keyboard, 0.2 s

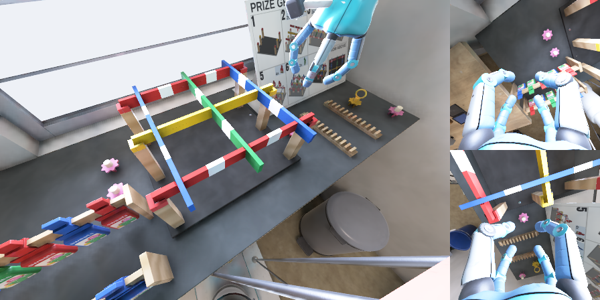R 172 166 310, -4 100 7, 50 -4 86, 48, tips 0 -31 123, 31 0 123, 0 31 123, -31 0 123. L -373 101 120, 0 100 0, 69 1 73, 49, tips 0 31 123, 31 0 123, 0 -31 123, -31 0 123. Base. Head -20 54. Camera 1117, 0 81 59, 100 0 0

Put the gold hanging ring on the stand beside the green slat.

R> d45 f15 w25 k1 e12 j1 L> x1
